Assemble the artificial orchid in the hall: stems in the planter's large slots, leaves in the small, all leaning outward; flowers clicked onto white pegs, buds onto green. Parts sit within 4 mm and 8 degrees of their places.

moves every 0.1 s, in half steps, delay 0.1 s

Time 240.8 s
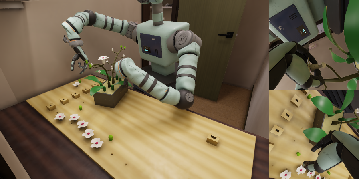C530 R427569425463576447574559532017t513519605i512561605m506536562e429514510 L480570441436535568433516428006t513478590i516457592m505463554e554591389

hold
hold
hold
R499498502
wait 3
L501494502
L501490502
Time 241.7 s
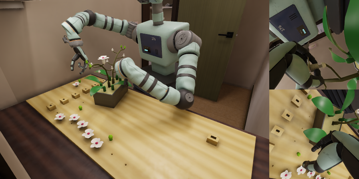C530 R427569426463576447574559532017t513519605i512561605m506536562e429514511 L480570441436535568433516428006t513478590i516457592m505463554e554591389

L501492502492498494500i501506496
L501494502486498487500
L501496504483498484500
L501496502482500482500
L501496502482500482500
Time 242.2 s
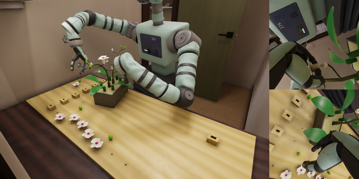C530 R427569426463576447574559532017t513519605i512561605m506536562e429514511 L480570441438546564435515426006t514479591i516457592m505463554e552586385

L499498502482498482500
L499498502482498482500
L501496502483498484500
L502498501
L502500501497500497500
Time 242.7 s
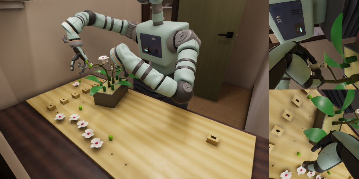C530 R427569425463576447574559532017t513519605i512561605m506536562e429514511 L480570441447565554438513422006t514479591i516457592m505463554e547576380

hold
R501496502
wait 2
L501498504
hold
L501498504
hold
L501500502
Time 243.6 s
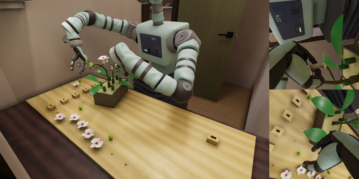C530 R427569426463576447574559532017t513519605i512561605m506536562e429514511 L480571441448567553438513422006t514479591i516457592m505463554e547575380

L501502502
L501502502
L501502502
hold
hold
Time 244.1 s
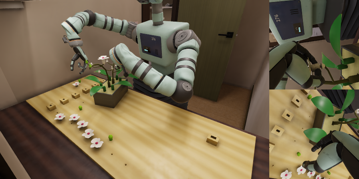C530 R427569426463576447574559532017t513519605i512561605m506536562e429514511 L480572441448567553438513422006t514479591i516457592m505463554e547576380

hold
L501502504488500503500t499495499i502510493
L501506504479500506500t500490497i503514489
L501508502485500504500t501488495i504515487
L501510502m500499499
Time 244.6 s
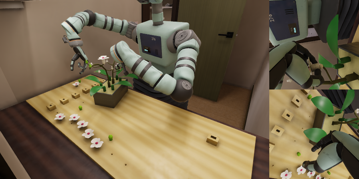C530 R427569426463576447574559532017t513519605i512561605m506536562e429514511 L480573441446570547438505422005t513478592i516457592m505463554e546574380

L499510502
L496510501i504516488
hold
hold
L501500504
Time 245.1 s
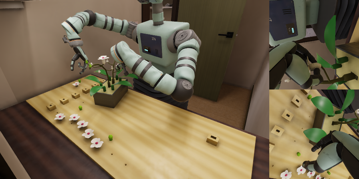C530 R427569426463576447574559532017t513519605i512561605m506536562e429514511 L480574441446570546438504421004t513476591i516456592m505462553e547574380

L502492506
L502492506500500500500
hold
hold
L503496503t500495498i502509495
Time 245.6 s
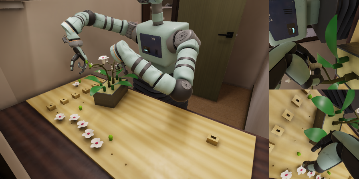C530 R427569425463576447574559532017t513519605i512561605m506536562e429514511 L480573441446570546438504421004t514476591i516456592m505462553e546574380

Lt500499500i500501500
L501498502t500501500i500499500
Lt500502499i500499499
Lt500502499i500499499
Lt500503499i500498499
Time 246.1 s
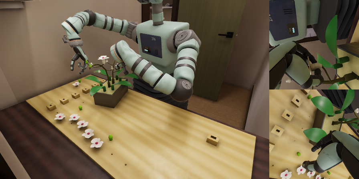C530 R427569425463576447574559532017t513519605i512561605m506536562e429514511 L480573441446570546438504421007t513478592i516454592m505462553e546574380

Lt499508500i498487499m500501503
Lt499514499i498481499m500500504
Lt499515504i497480500m500501507
Lt500514509i498482506m500500506
Lm500500502
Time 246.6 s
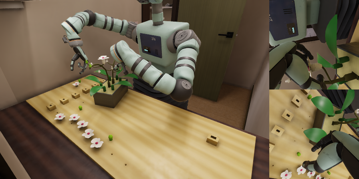C530 R427569426463576447574559532017t513519605i512561605m506536562e429514511 L480573441446570546438504421031t512492593i513434592m505463558e546574380

Lt500503503m500500503
Lt500499499m500500503
R501496502 L502494501t500497497
R499484502 L504482499m500500503
R496468501 L505464496
R499454502 L507448490500492500500m500501500
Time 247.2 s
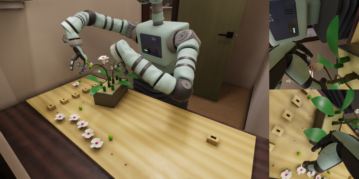C530 R426568425463576447574559533017t513519605i512561605m506536562e429514511 L480572441446570546438504421039t513496597i512426597m505463563e546573379

R501448502 L509440481500482500500m500500499
R502456501 L507448465499472498500
R502472501 L502462448499466498500
R501484502 L497476438499464498500
L492488436501462498500
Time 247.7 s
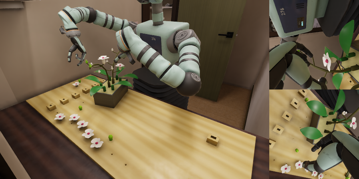C530 R426558425463576447574559532017t513519605i512561605m506536562e431510511 L481559432439571534455504411038t513496597i512426597m505463563e552564374

L490498436501462498500
L489504439499462498500
L487510439499462498500
L485512442501462498500
L486516444501460498500
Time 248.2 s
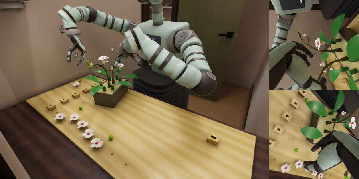C530 R426557425463576447574559532017t513519605i512561605m506536562e431509511 L478559413432572512489506401038t513496597i512426597m505463563e563563372

L485518446499462498500
L483520449501462498500e514516504
L482522451501462498500
L482524453501462498500
L482526453501462498500
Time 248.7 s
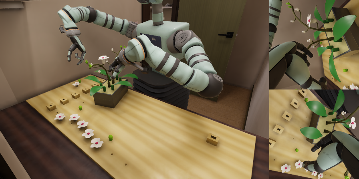C530 R426557425463576447574559533017t513519605i512561605m506536562e431509511 L473565397434574489525508404038t513496597i512426597m505463563e569566373

L481526456501462498500
L480528458501460498500
L478528460501460498500
L478528460501462498500
L479530462501462496500
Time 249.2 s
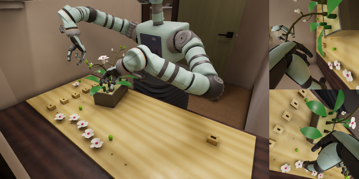C530 R426557425463576447574559532017t513519605i512561605m506536562e431509511 L468574383445577468559509419038t513496597i512426597m505463563e571568374

L479532464501462496500
L478532467503462497500
L478532467503462497500
L476532467501462496500e464526512
L477534469501462496500
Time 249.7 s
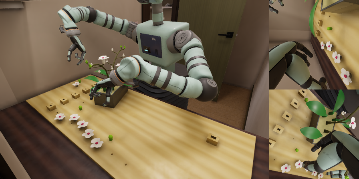C530 R426557425463576447574559532017t513519605i512561605m506536562e431509511 L462584372462580453583508445038t513496597i512426597m505463563e566572375

L477536471503462495500
L477536471503462495500
L476536474503462495500
L477536478503462495500
L480536481501464496500
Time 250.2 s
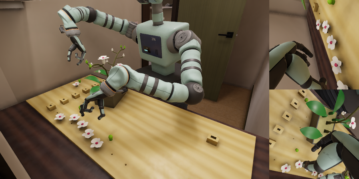C530 R426557425463576447574559532017t513519605i512561605m506536562e431509511 L456594362484583446598505479038t513496597i512426597m505463563e556578379

L483534484501466496500
L487530489501472496500
L490524495501478498500
L495518497501486498500
L498512501499492498500
